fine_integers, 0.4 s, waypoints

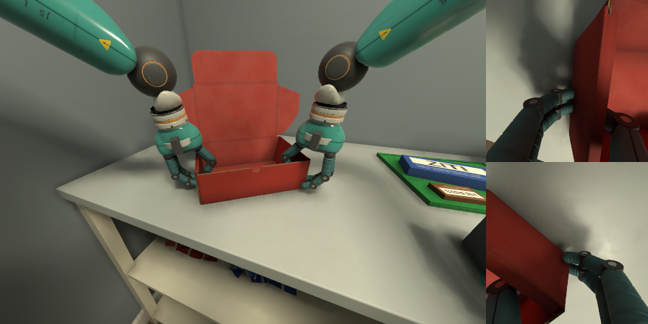R 521 -146 845, 6 7 -100, -54 -83 -9, 25, tips 0 -39 145, 12 3 137, -12 5 145. L 531 119 841, 15 -12 -98, 22 -96 15, 3, tips 0 24 143, 12 4 143, -12 4 142. Base. Head 0 28. Camera 199 0 1067, 88 0 -47, 0 -100 0
52142,-14644,84479,-29292,8732,-520,2524,0,-3867,14537,1152,250,13738,-1151,484,14452,53097,11875,84121,29810,3464,2075,295,0,2403,14333,1152,413,14330,-1151,383,14238,0,0,0,17,4876

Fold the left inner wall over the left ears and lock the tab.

52119,-14671,84045,-29311,8809,-483,2438,0,-3967,14537,1151,205,13714,-1152,427,14427,52884,11959,83761,31554,3396,2107,0,0,-489,13013,1152,2350,13099,-1152,1994,13267,8,2,2,12,4876
